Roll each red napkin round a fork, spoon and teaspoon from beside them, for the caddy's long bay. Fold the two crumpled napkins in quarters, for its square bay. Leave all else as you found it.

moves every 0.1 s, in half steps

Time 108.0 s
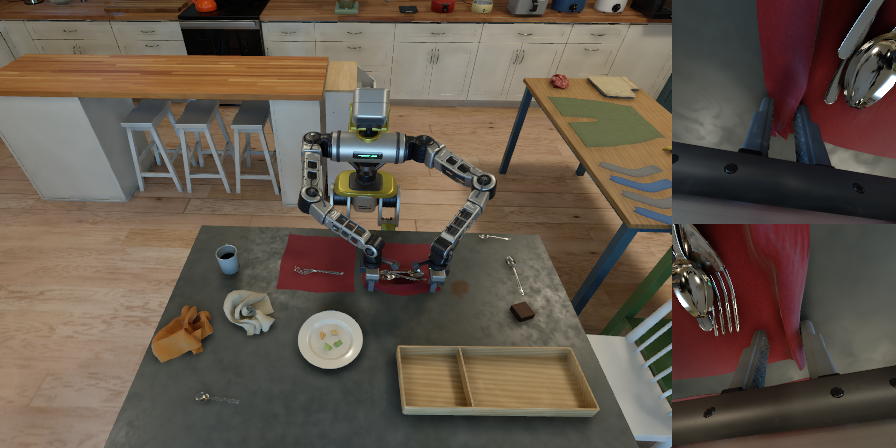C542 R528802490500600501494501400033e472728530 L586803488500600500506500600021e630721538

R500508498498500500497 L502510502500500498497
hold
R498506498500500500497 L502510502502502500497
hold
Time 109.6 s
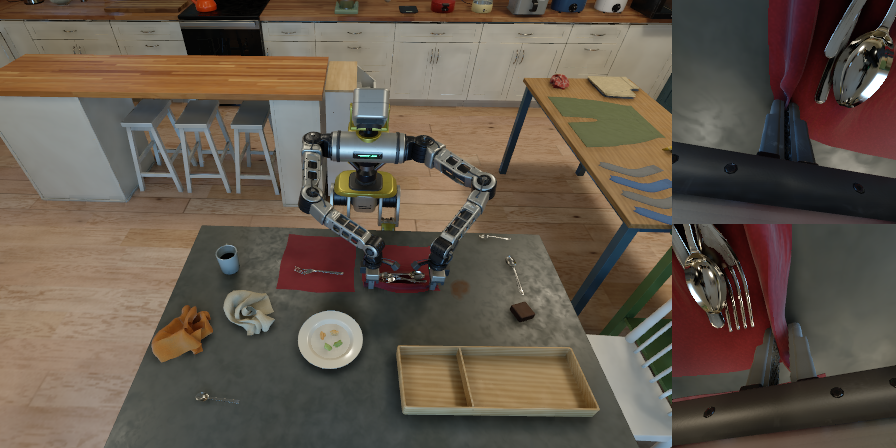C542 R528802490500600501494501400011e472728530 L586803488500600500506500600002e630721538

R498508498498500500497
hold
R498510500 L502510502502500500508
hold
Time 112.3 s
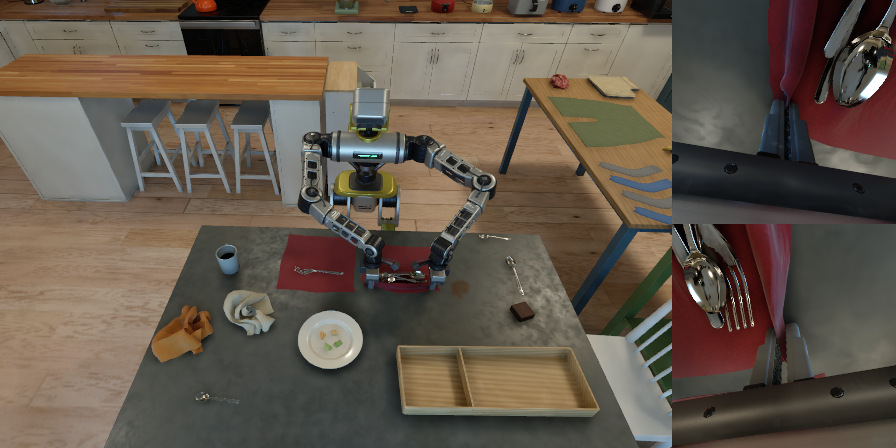C542 R528802490500600500494500400004e472728530 L586803488500600500506500600002e630721538

hold
hold
hold
R498508500500500502497
hold
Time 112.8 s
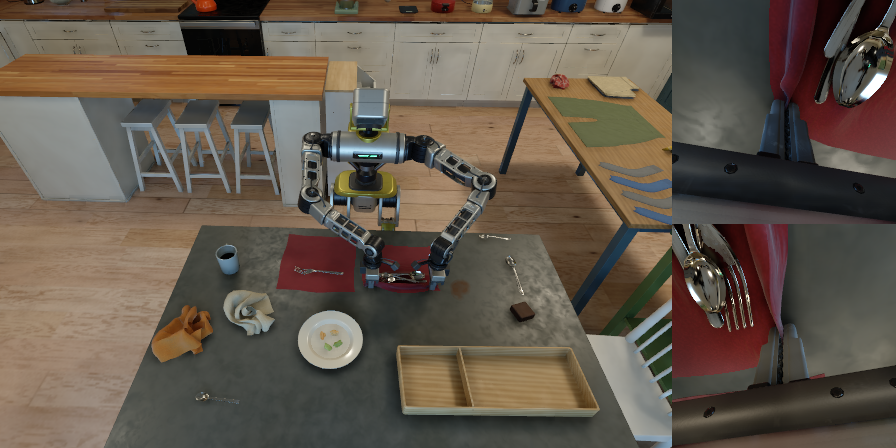C542 R528802490500600500494500400002e472728530 L586803488500600499506501600002e630721538

hold
R498504502496500500505 L502506502498500498500
R498498502490500501500 L502500502492500498500
R498490504484500501500 L502490504484500501500
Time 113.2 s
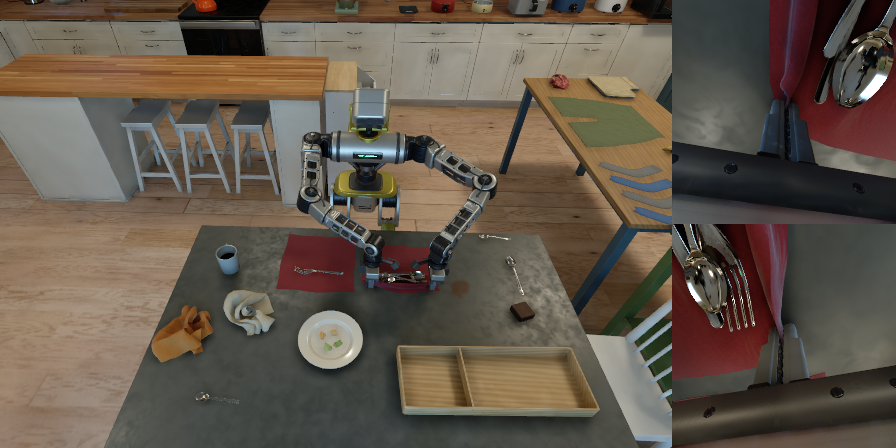C542 R528802490500600497494497400002e470728530 L586803488500600497506503600002e631720539

R498482504478500501500 L502482504478500501500
R500482506474500502500 L502482506476500499500
R500486506474500502500 L502488506476500501500
R500490508476500501500 L500490506474500502500
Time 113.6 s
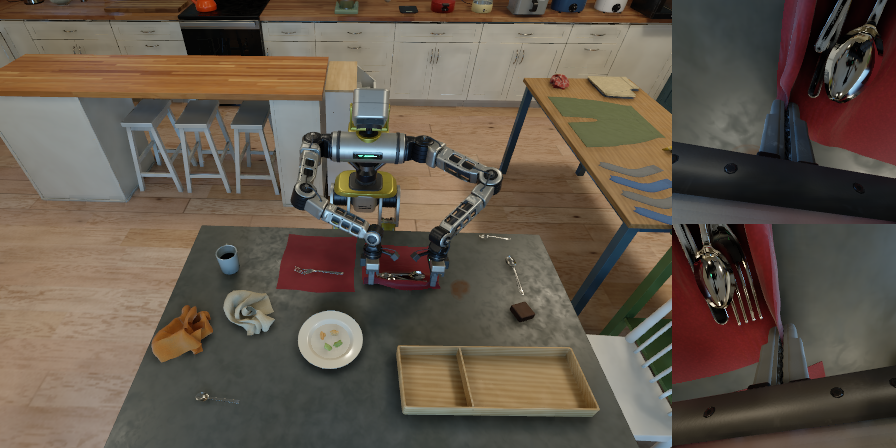C542 R528799491499598478494478403002e466723530 L587799489499598479506521598002e637719545

R500490508476500501500 L500490506474500502500
R500492508474500502500 L500492508476500501500
R500494508474500502500 L500494508476500501500
R499496510474500502500 L500496508474500502500
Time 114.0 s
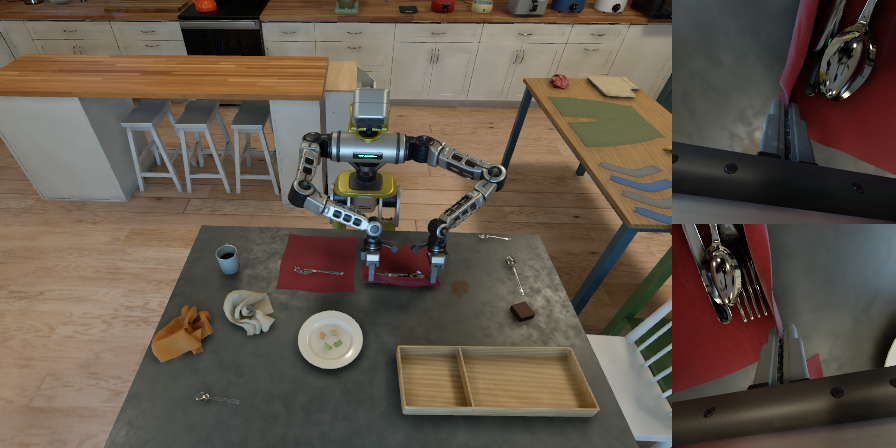C542 R528797493497592460495460409002e464720530 L587797490498592461506539592002e642720551

R499496510474500502500 L501498510474500502500
R501498510474500502500 L503498510474500502500
R501500510476502501500 L502500508474500502500
R501502510476502501500 L500500508474500500500e511508517
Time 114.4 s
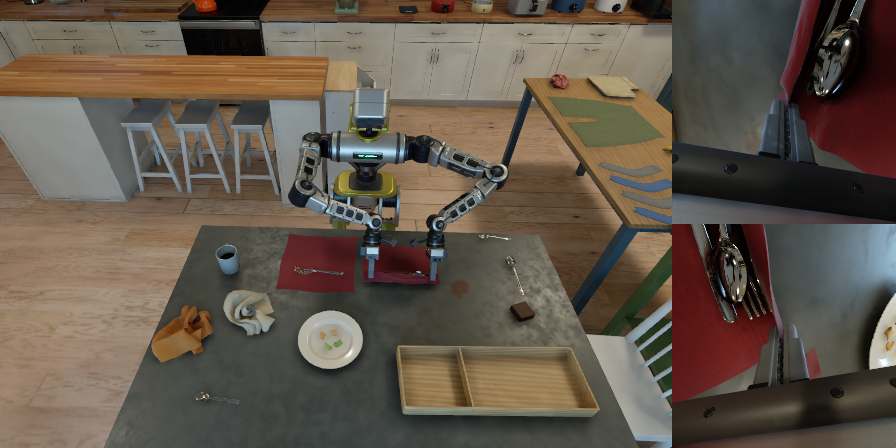C542 R528796495497583445495445417002e465720530 L587797492497584446505555584002e646722557

R499502510474500502500 L500500508474500500500
R499500510474500502500 L500500508474498502500
R501500510476500501500 L501500510474500502500
R500500508480500503500 L500500508480500501500
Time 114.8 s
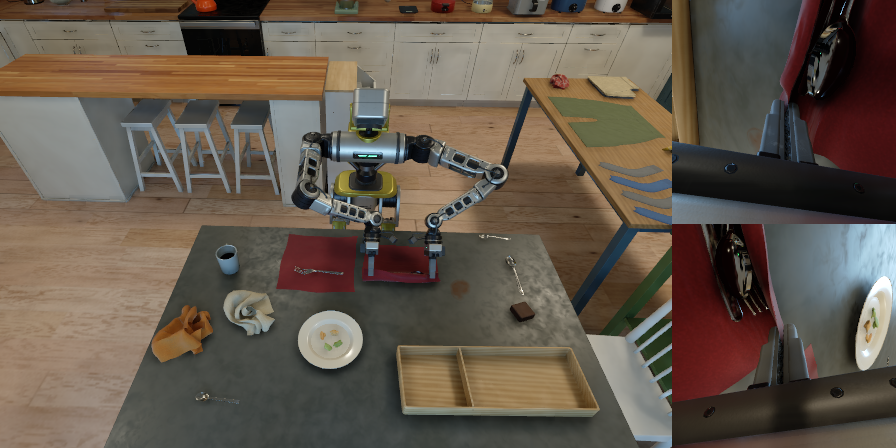C542 R528796497496571430495430429002e468722530 L587797494496572430504570572002e648726560

R500500506486500501500 L500500506486500501500
R500502504492500500500 L500500502492500500500
hold
hold
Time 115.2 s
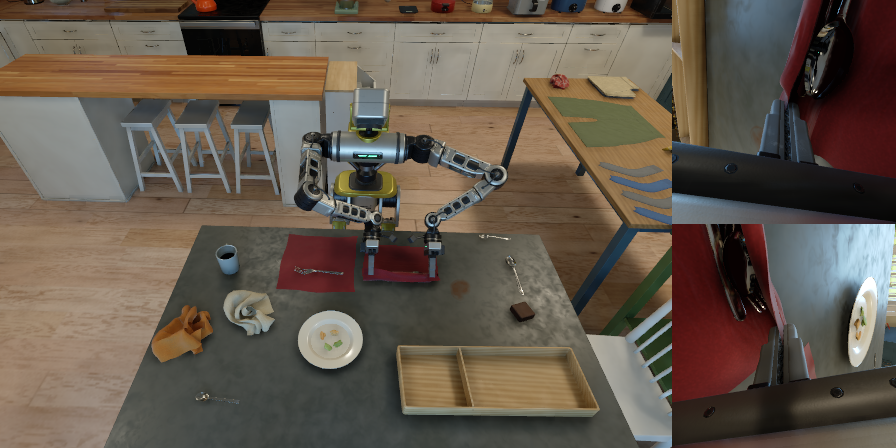C542 R528796498495564423496423436002e470724530 L587797495496565424504576565002e648727561

R500500500
R500500500500500500533 L500500500500500500533
R500498500 L500498500
R500496502 L500494502
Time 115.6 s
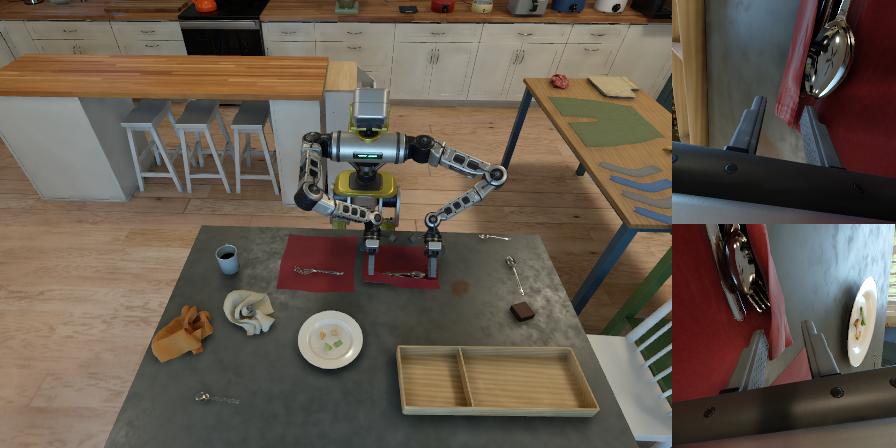C542 R528796498495564423496423436035e470724530 L587796495496565424504576565035e648727561

R500494502 L500494502
R500492502 L500494502
R500494502 L500494502
hold
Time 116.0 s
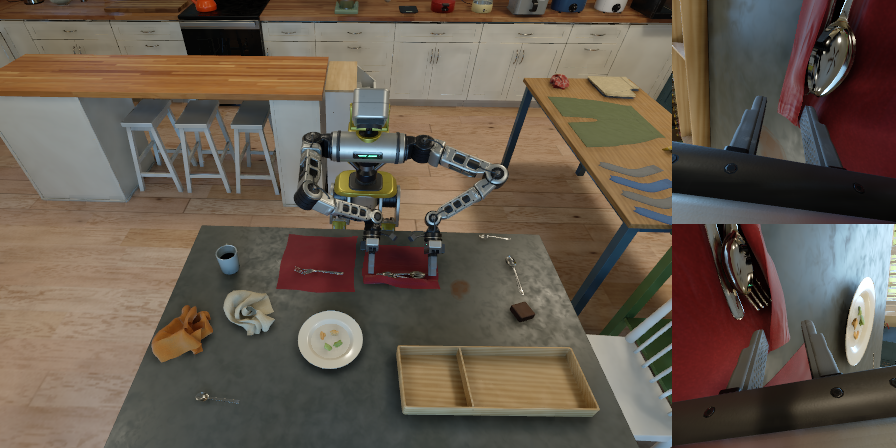C542 R528795499495564423496423436035e470723530 L587795496496565424504576565035e649726562

L500500500
hold
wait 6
R500496500508500500500 L500496500506500498500
R500492500516500499500 L500490500514502497500
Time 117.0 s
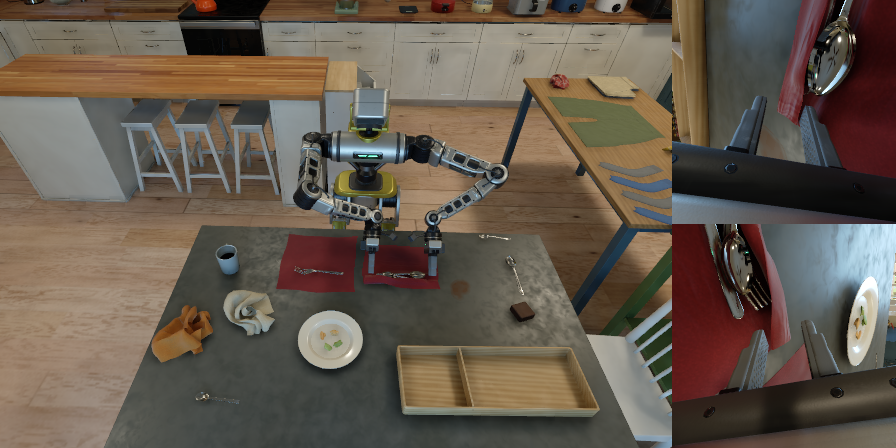C542 R528794499495567426496426433035e469722530 L587794496496567426504574567035e649726562

R500488498524500499500 L500486498522502499500
R500488498530500498500 L502488496528500498500
R500490498532500498500e482474499 L500490494532500498500
R500492498532500498500 L500492496532500498500e489476477
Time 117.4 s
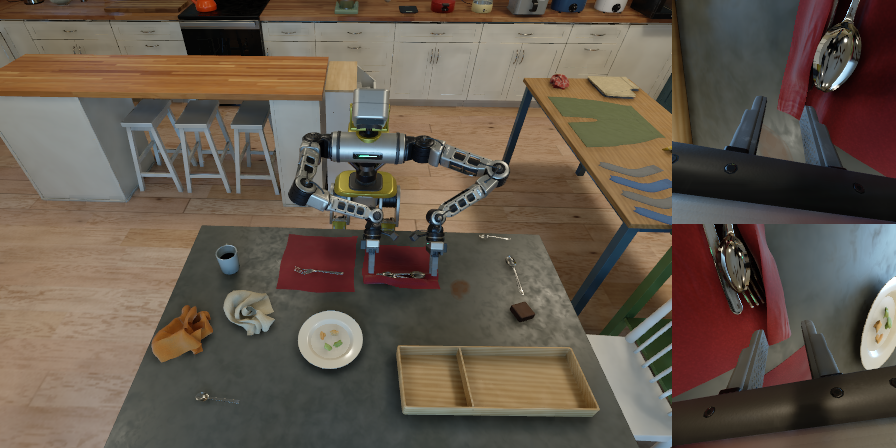C542 R528792499496580440495440420035e465718530 L587792495497580440506560580035e648722560

R500496496532500498500 L500496496532500498500e486474473
R500498494532500498500 L500498494534498498500
R500502494532500498500 L500502494534498498500
R500502492532500498500 L500502492532500500500
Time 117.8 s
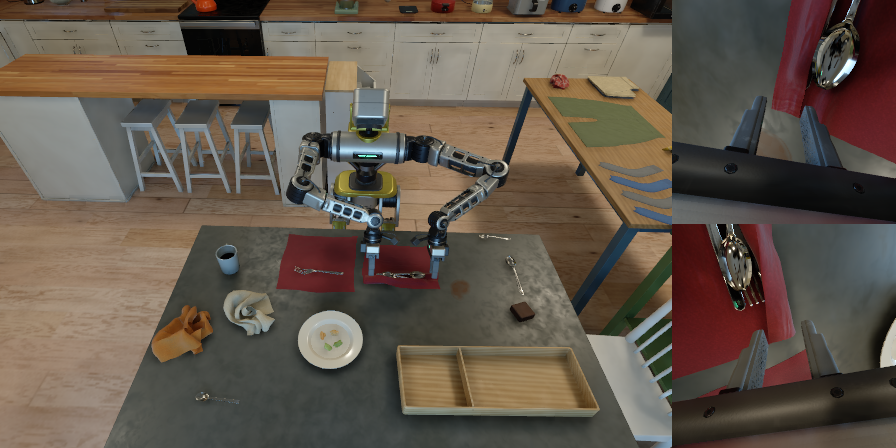C542 R528792497498593465494464407035e463716530 L587792494499593464506536593035e644717553

R499502490532500498500 L501502490532500500500
R499502488532500498500 L501502490534500498500
R499504488534500498500 L499504488534500498500
R499504488532500498500 L499504488532500498500
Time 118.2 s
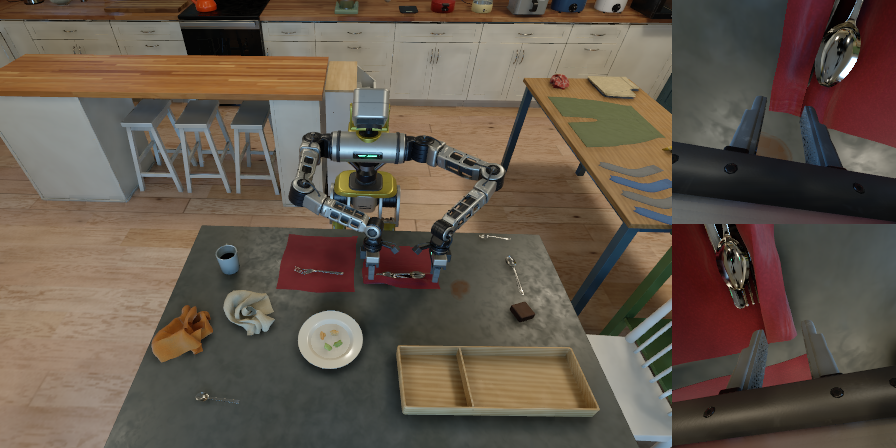C542 R528792495499599489493489401035e464719530 L587792491500599489507511599035e638715546

R501504490524498499500 L500504492526500498500
R502504494518498499500 L500504494518500499500
R500502496
R500500498502500500500
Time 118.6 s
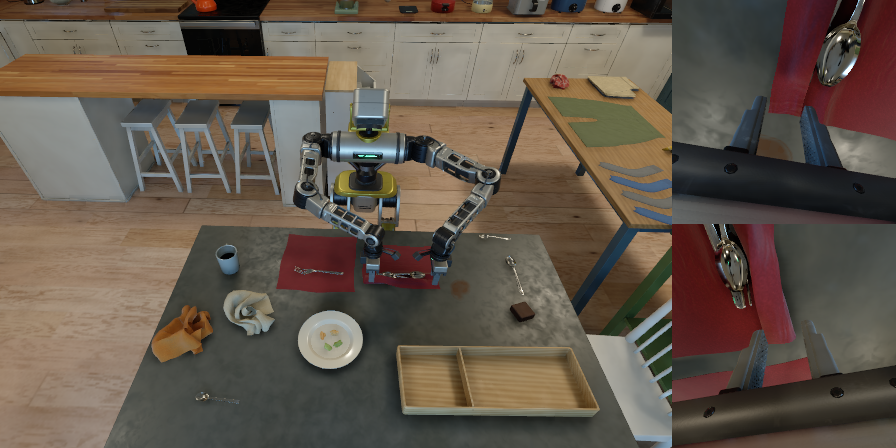C542 R528793493500600500494500400035e468722530 L587793490500600500507500600035e633716541

hold
hold
R498508504496500500495 L504508504500498500497
R495516510494500500500 L509514509
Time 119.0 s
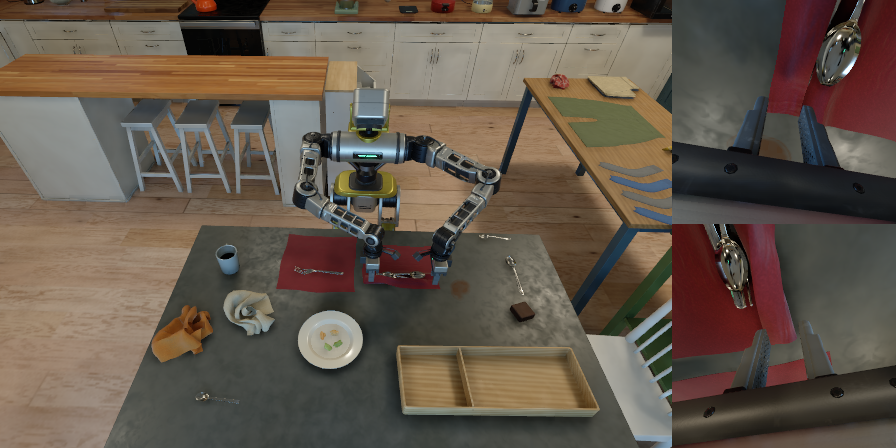C542 R528794494500600499494499400030e467722530 L588794491500600500506500600032e634716541

R495518512494500500495 L509516511
R497516512494502500500 L509516509500500502500
R497516510494502500500 L509516509
R497516510494500500500 L509516511
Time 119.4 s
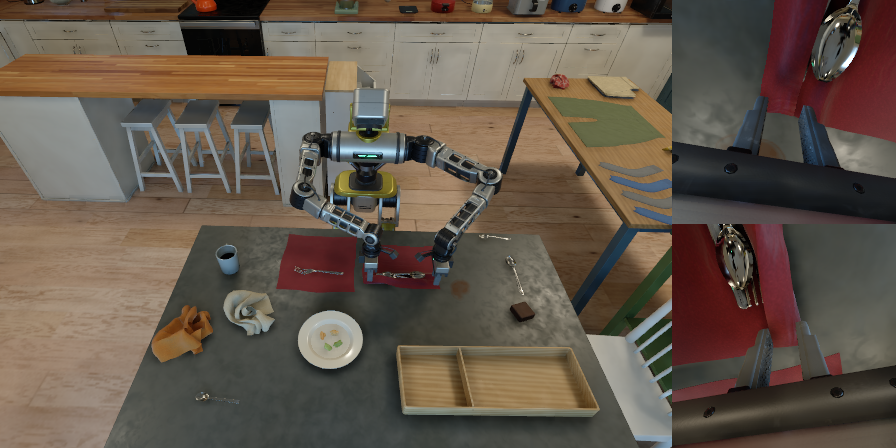C542 R527797497500600494493494400025e465723530 L590797493500600500506500600032e635718543

R496514506 L504514508
R498512502 L502512502
R500510498500500500497 L500512498
R500510498500500500496 L500512500e494496492
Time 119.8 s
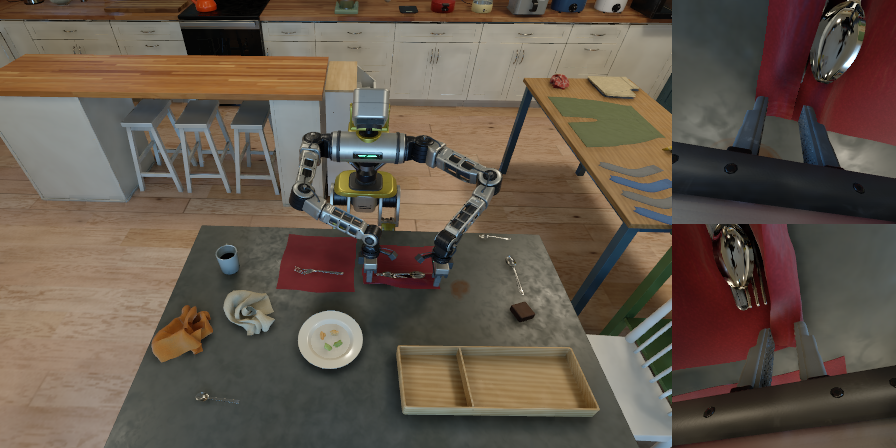C542 R527800497500600493494493400021e464724530 L590800493500600500506500600032e636719543

R500510500 L500512500e496498496
R500508502 L498508498
L500506500
R500504500
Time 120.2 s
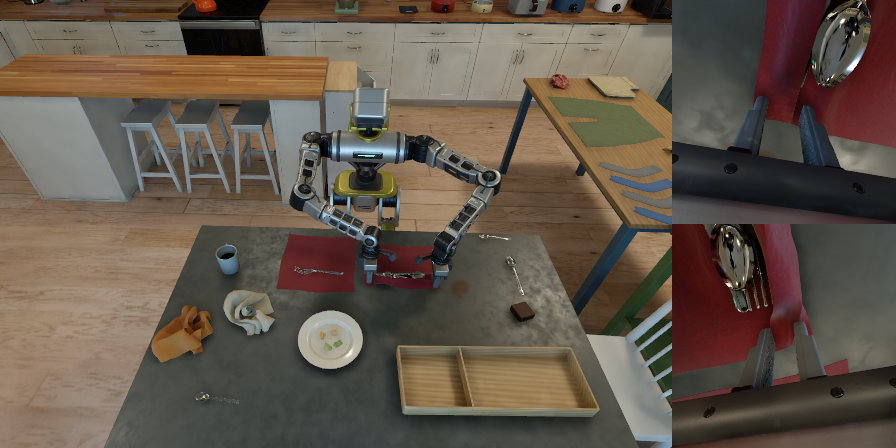C542 R527801497500600493494493400021e465725530 L590802493500600500506500600032e635719542

hold
R500500500500500500503
R500500500500500500503
R500500500500500500497 L500502500
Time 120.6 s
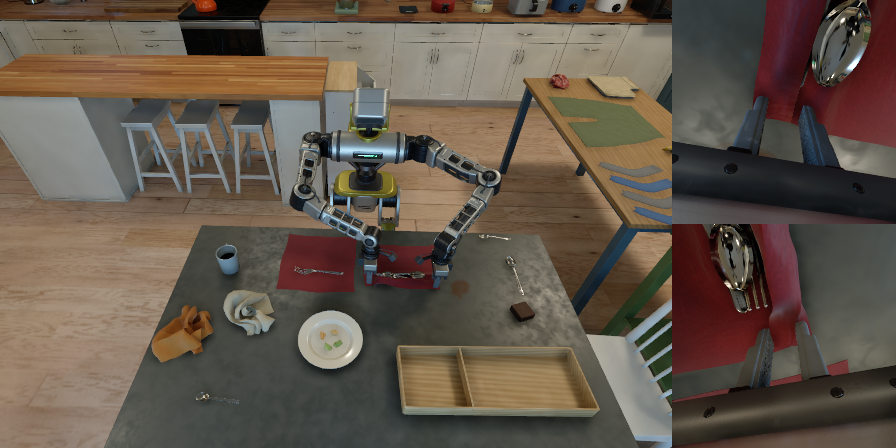C542 R527802497500600493494493400024e465725530 L590802493500600500506500600032e635719543

R500502500 L500504500
L500506500
R500502500 L500506500
R500504500 L500508500
hold
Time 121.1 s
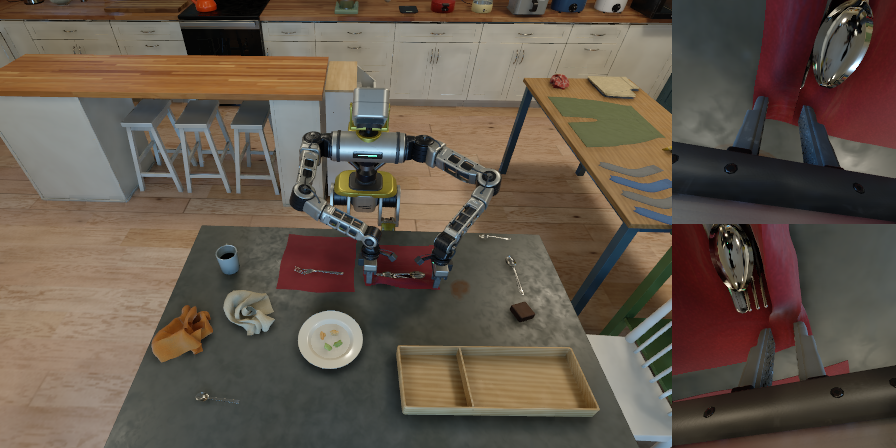C542 R527802497500600493494493400021e465725530 L590803493500600499506501600032e635719542

R500504498
R500504498500500502503
R500504500
R500504500500500500500
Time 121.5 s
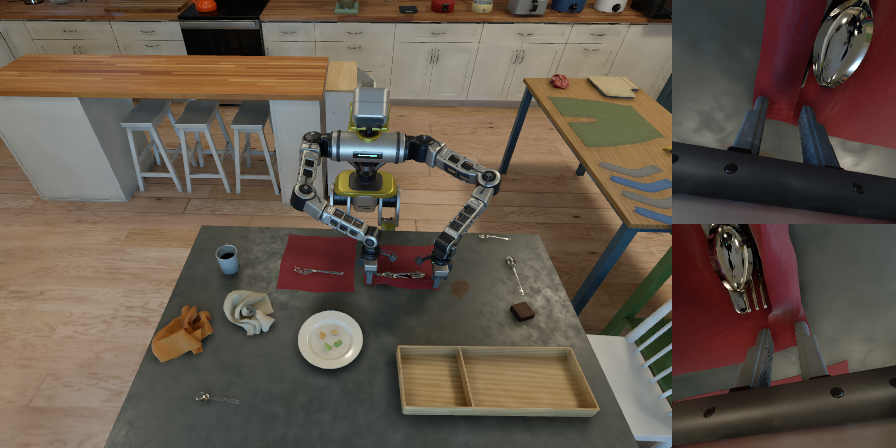C542 R527802497499600493494493400023e465725530 L590803493500600499506501600032e635719542

R500504500500500500497
hold
hold
R500504500500500500532 L500506502502500500525
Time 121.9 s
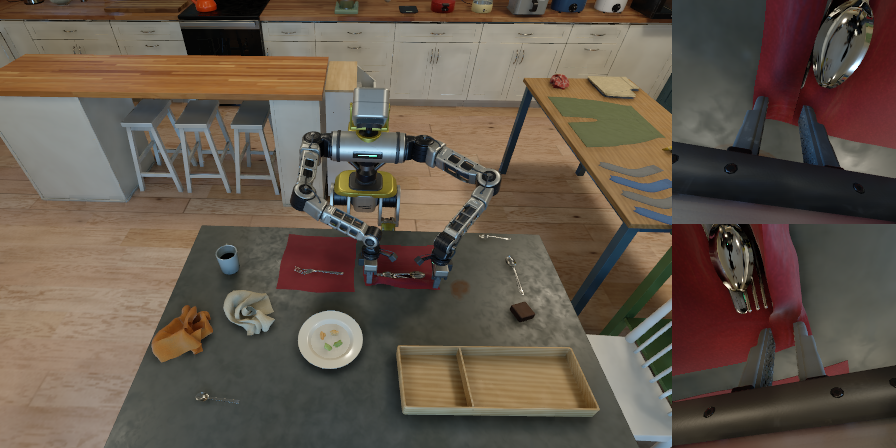C542 R527802497499600493494493400020e465725530 L590803493500600499506501600032e635719542

hold
L500506500
hold
hold
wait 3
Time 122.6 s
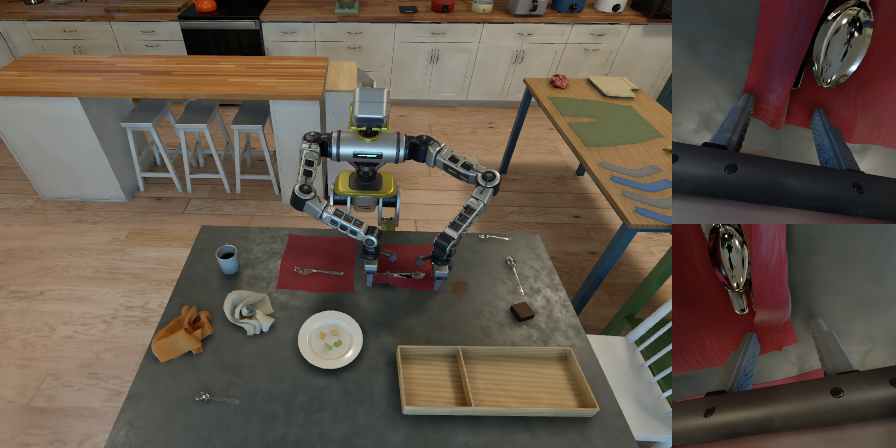C542 R527802497499600493494493400052e465725530 L590803493500600500506500600057e635719542

R500492506506500500500
R499484512512500497500
R498488508
R500496502
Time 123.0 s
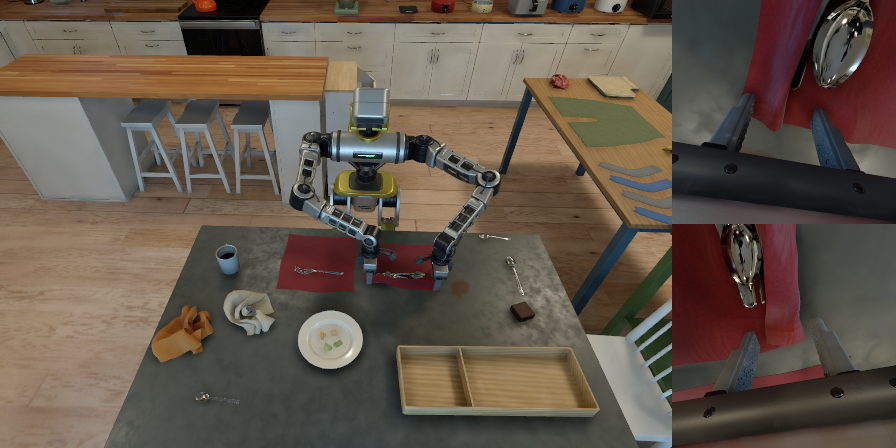C542 R527800499500600498494498400052e464724530 L590803493500600500506500600057e635719542

hold
hold
R501500510500500500495
R501500522
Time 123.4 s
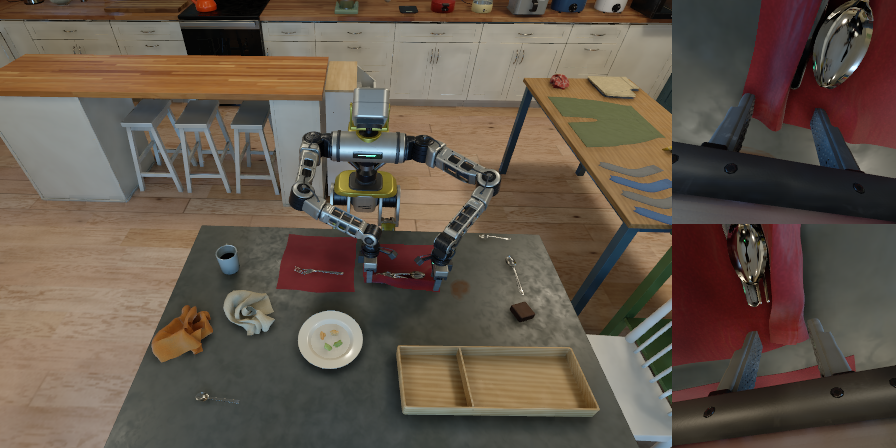C542 R527799500500600498494498400047e464724530 L590803493500600500506500600057e635719542

R502502526500500500495
R501502522
R501506512502500500495
R500510504
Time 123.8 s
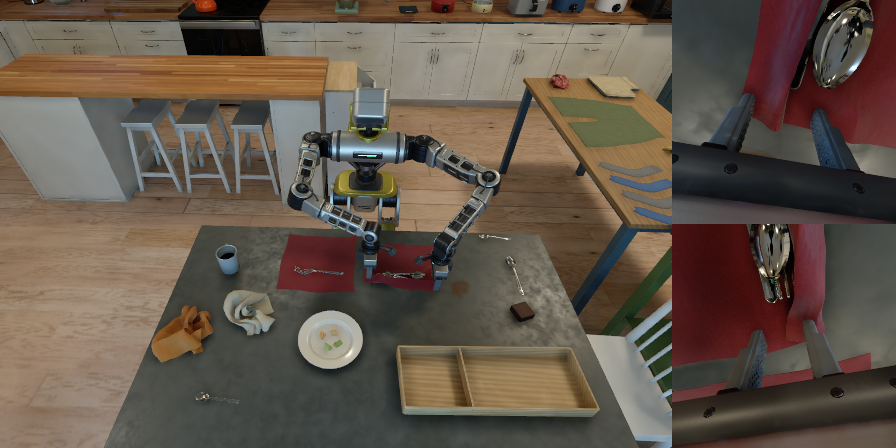C542 R527800504500600498494498400037e463724530 L590803493500600500506500600057e635719542

R500512502500500500495
R500510500
hold
R500504498
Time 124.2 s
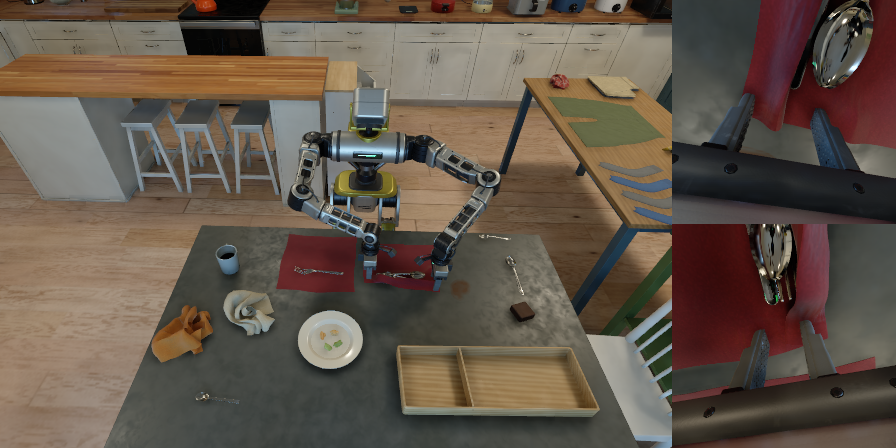C542 R527802504501600498494498400032e463725531 L590803493500600500506500600057e635719542

hold
R500500500
R500500500500500502497
hold
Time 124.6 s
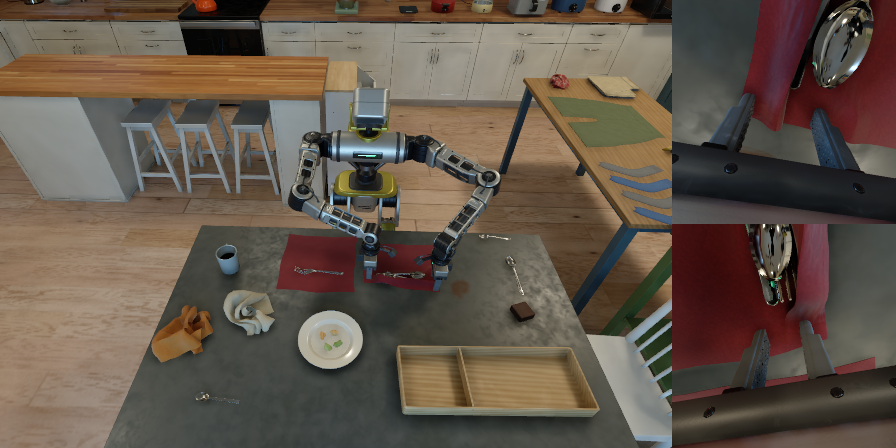C542 R527802504500600498494498400029e463725530 L590803493500600500506500600057e635719542

R500504500500500500500
hold
R500504500
hold
R500504500
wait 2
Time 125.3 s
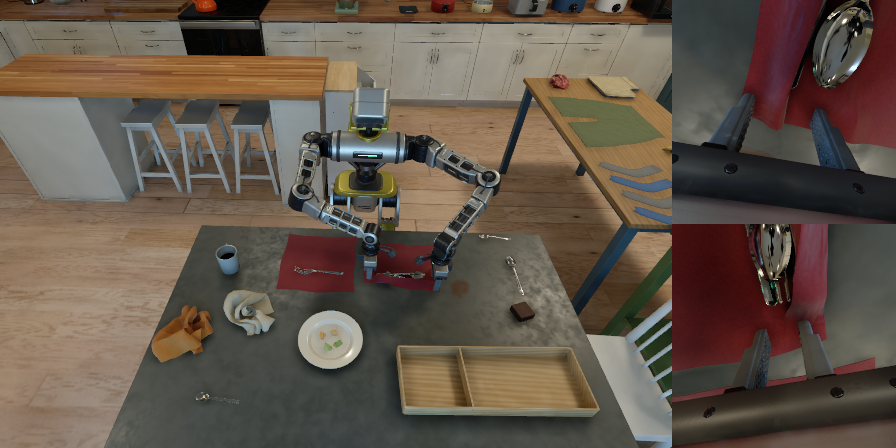C542 R527802504500600498494498400029e463725531 L590803493500600500506500600057e635719542

R500506500502500500531 L500506500500498500515
R500506496
R499506490 L502506502500500500500
R499506490
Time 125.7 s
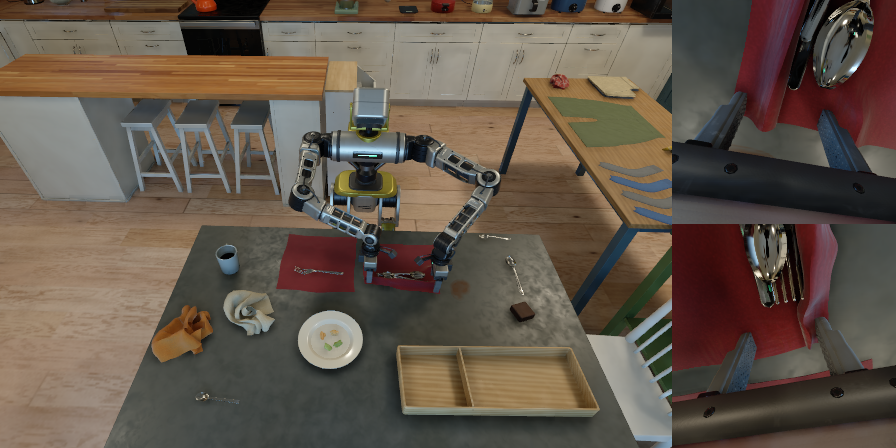C542 R527802503500600498494498400060e464725530 L590803493500600500505500600072e635719542

R499504490
hold
R500506496
hold
hold
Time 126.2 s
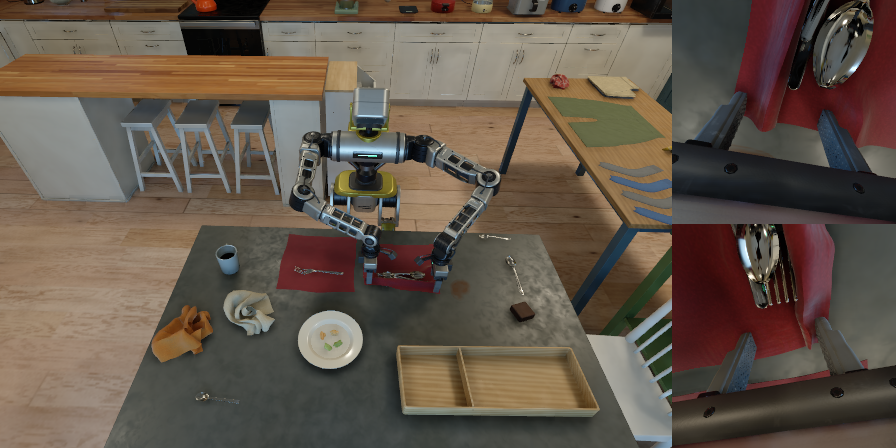C542 R527802502500600498494498400060e464726530 L590803493500600500506500600072e635719542

hold
R500504498500500500526 L500506500500500500512
R500504492 L500506498
R499504486 L502506496
R501504488 L502506494
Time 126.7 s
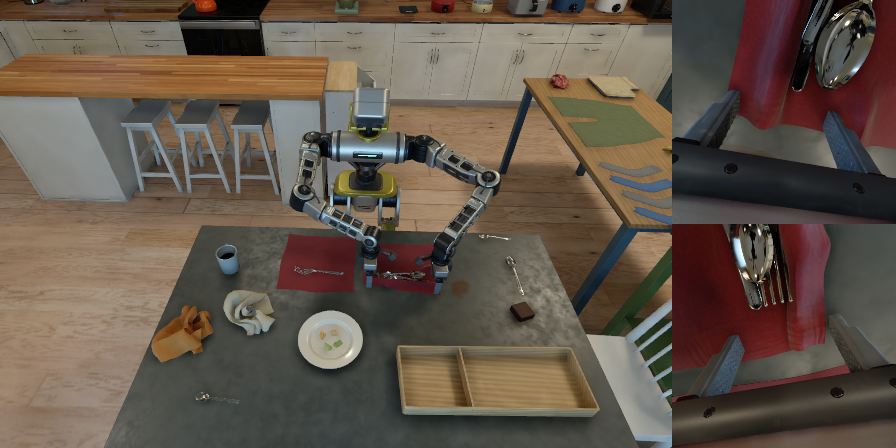C542 R527802500500600499494499400086e465726530 L590803493500600500506500600084e634720542

R501504486 L502506492
R501506484 L500506492
R499506486 L500506494
hold
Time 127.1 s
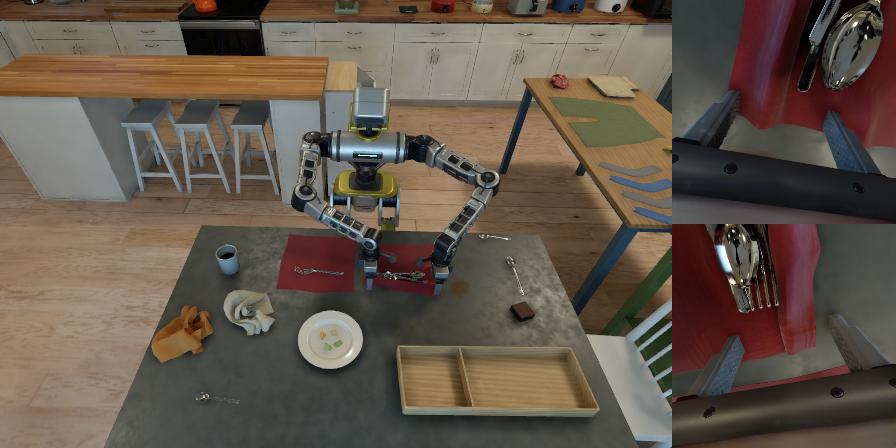C542 R527802498500600499494499400086e466726530 L590803492500600500505500600084e634720541

R500504496
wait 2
R500492496 L500494498
R500478496 L498482496
R502468496 L496472494
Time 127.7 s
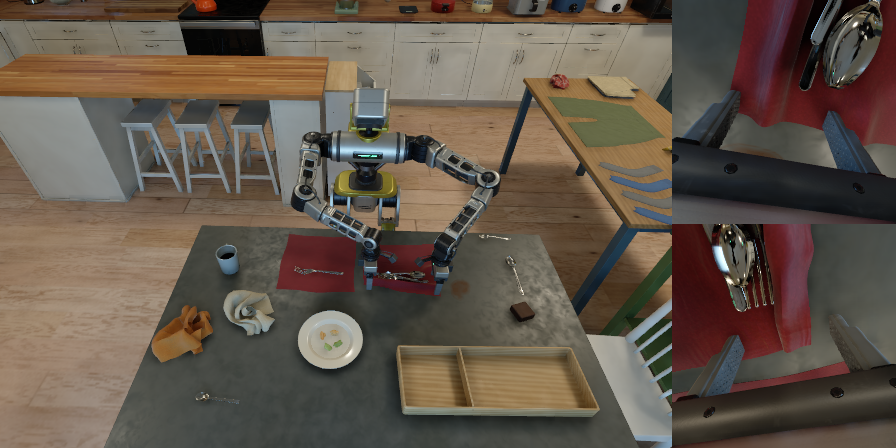C542 R527800497500600499494499400086e465725530 L590801491500600500506500600084e634719541

R500466496 L496472496500502500500
R497474488 L497480490
R495480478 L497486484
R494482474 L497488480
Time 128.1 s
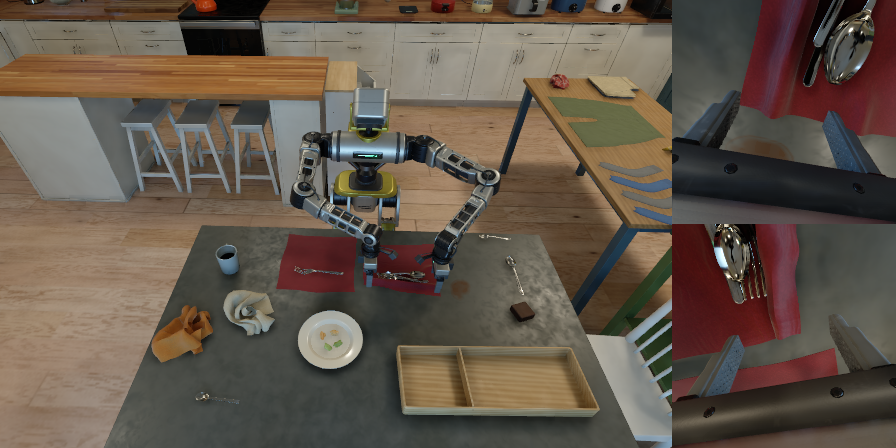C542 R526794494500600498494498400086e465722530 L589796489500600500506500600084e633718541

R494482474 L497488480
R494482474 L497490482
R495482476 L497490484
R495488484 L497494488
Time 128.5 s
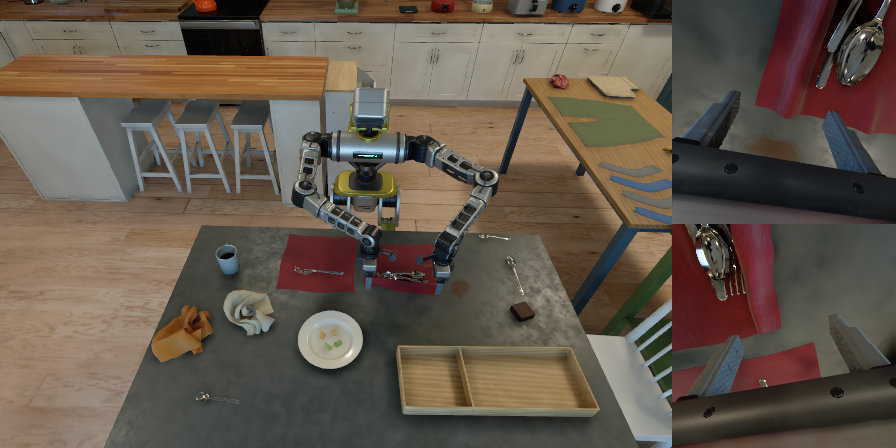C542 R525790489500600499494499400086e467720530 L588794485500600500506500600084e631717539

hold
hold
hold
R503510516504500500495
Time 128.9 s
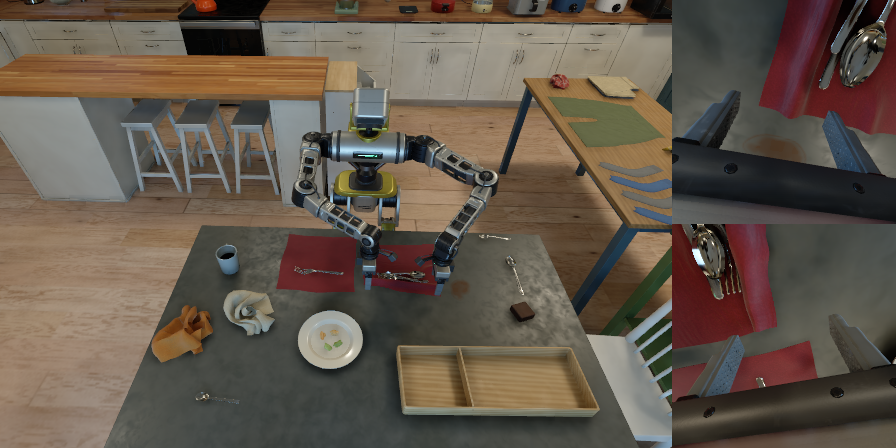C542 R525790488500600499494499400086e467720530 L588793484500600500506500600084e631717538

R506520530506500500500
R508524534506500500500
R508522534506500500495
R506520536506498500500
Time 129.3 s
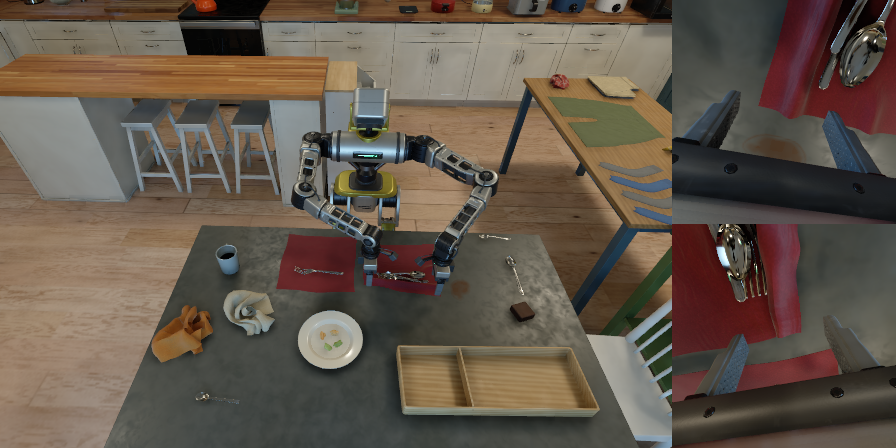C542 R526794495500600503494503400076e466723530 L588793484500600500506500600084e631717538

R506520532506498500495
R503518520
R502516508500500500495
R500514500
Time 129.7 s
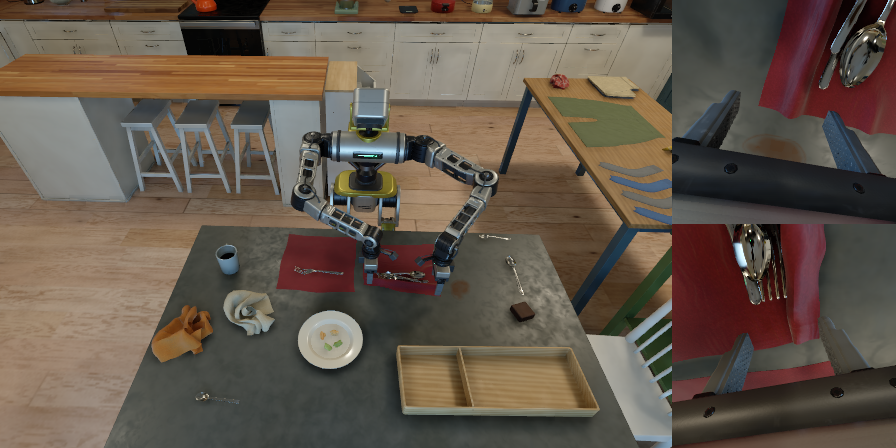C542 R527798500500600505495505400066e466725530 L588793484500600500506500600084e631717538

R500514498500500500495
R500514498
R500512500500500500495
R500508500
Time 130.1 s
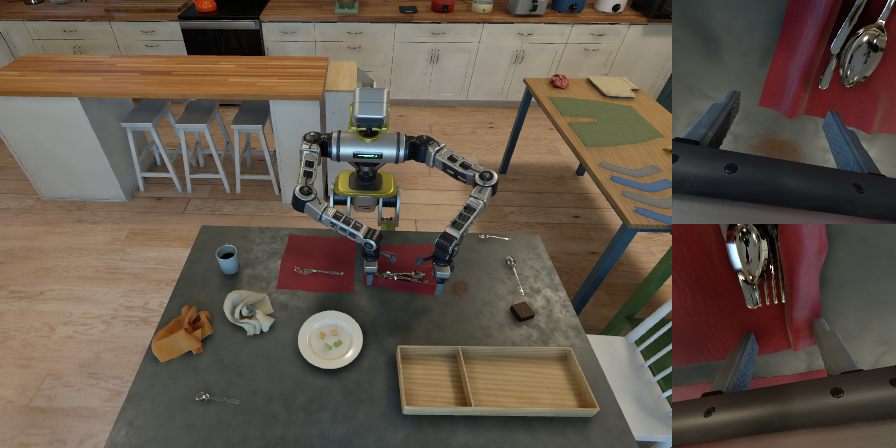C542 R527801499500600505495505400056e466726530 L588793484500600500506500600084e631717538

R500502500500500500495
hold
R500500500500500500495
R500500500
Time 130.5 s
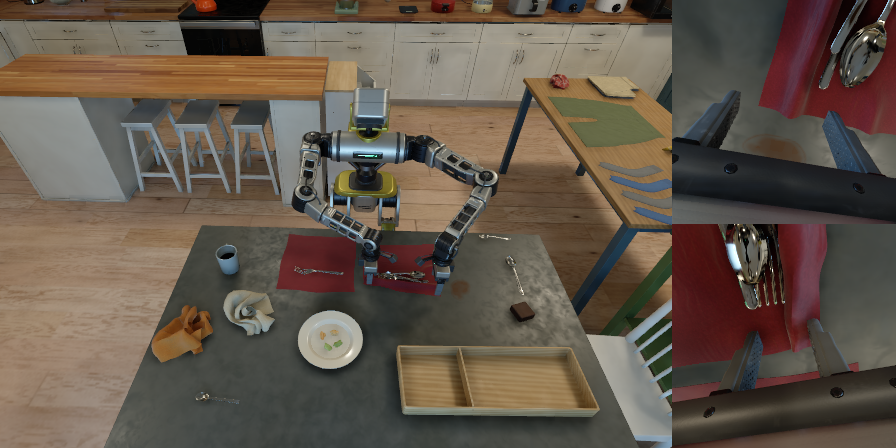C542 R527801499500600505495505400046e466727530 L588793484500600500506500600084e631717538

R500502500500500500495
hold
R500504500
hold
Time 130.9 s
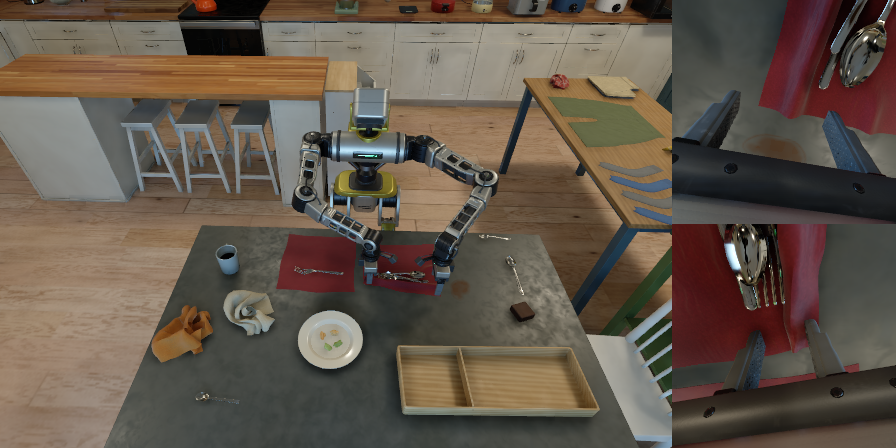C542 R527802499500600505495505400041e466727530 L588793484500600500506500600084e631717538

R500502502
R500502502
R500502500
hold
R500502500
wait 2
R500502496
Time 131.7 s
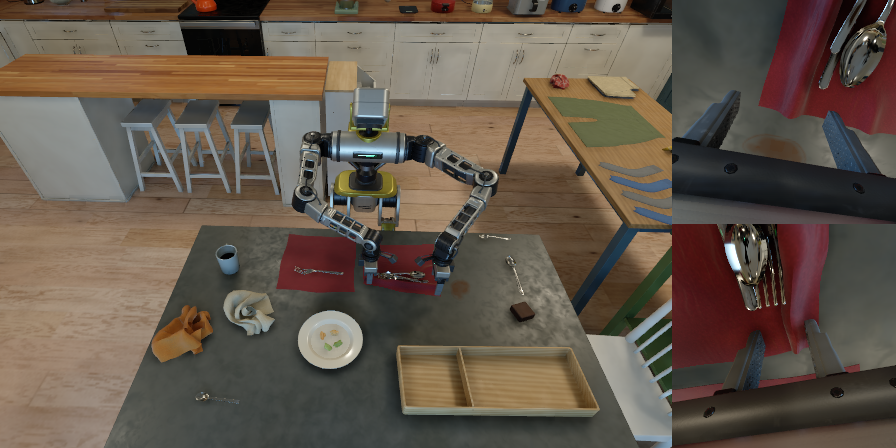C542 R527802500500600505495505400041e466727530 L588793484500600500506500600084e631717538

R499504488
R499504484
R499504482
R499504482
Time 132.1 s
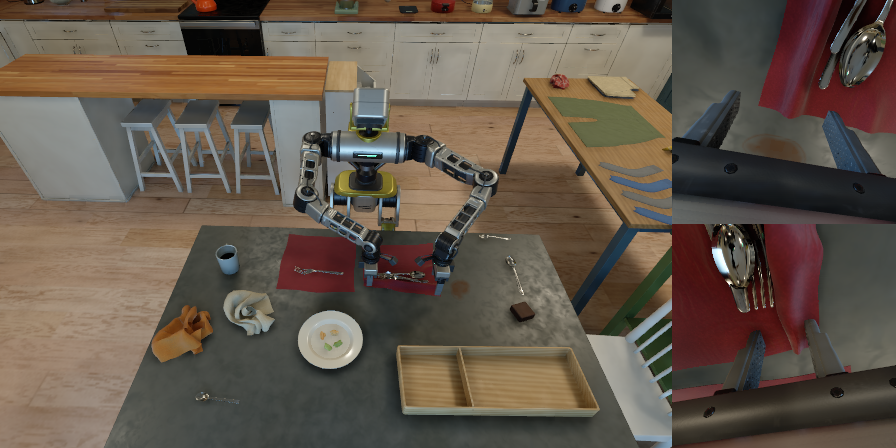C542 R527802497500600505495505400041e468727530 L588793484500600500506500600084e631717538

R499506482
R497506482
R497506482
R499506482
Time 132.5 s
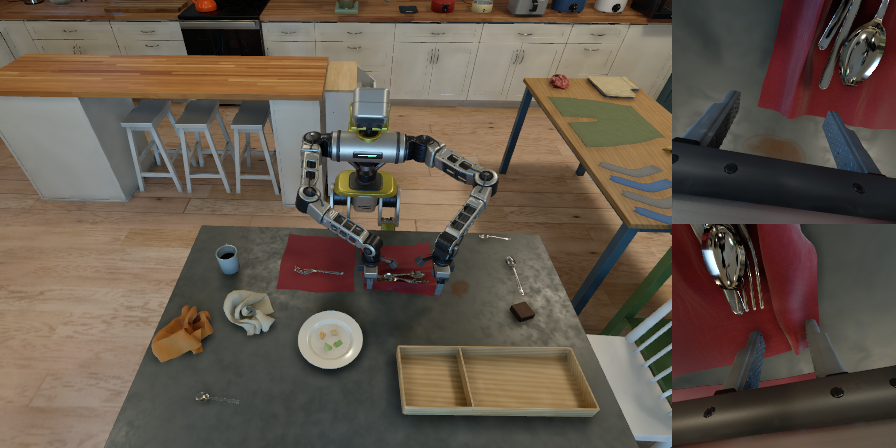C542 R527802493500600505495505400041e470728530 L588793485500600500506500600084e631717538

R499506482
R497506482
R497506482
R499506486
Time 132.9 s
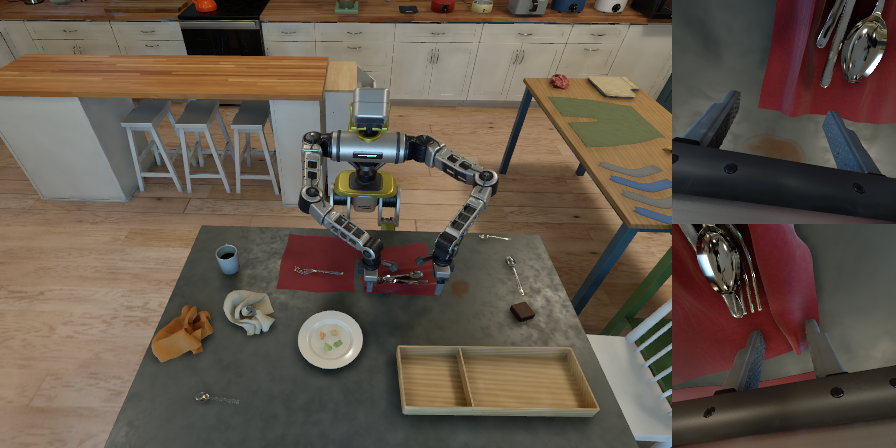C542 R526802489500600505495505400041e472728530 L588793485500600500506500600084e631717538

hold
hold
L500502500500500500495
L502510498
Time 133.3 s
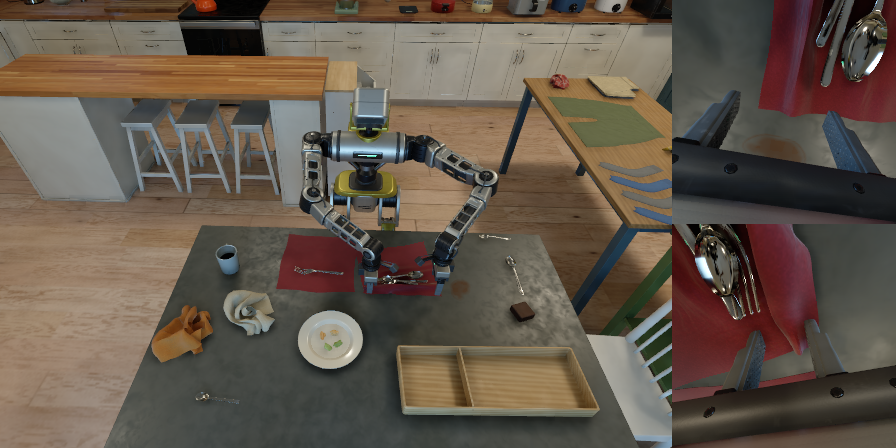C542 R527802488500600505495505400041e473728530 L588793485500600500506500600080e631717538

L502518496500500500495
L500522494
L500522494500500500495
L500520496
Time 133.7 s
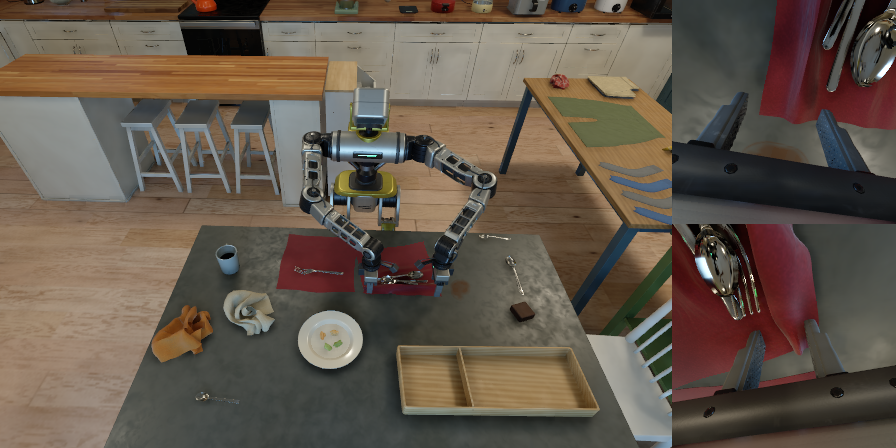C542 R527802488500600505495505400041e473728530 L588798484500600500506500600070e629719538

L500518500500498500495
L500518500
L500516498498500500495
L500510500
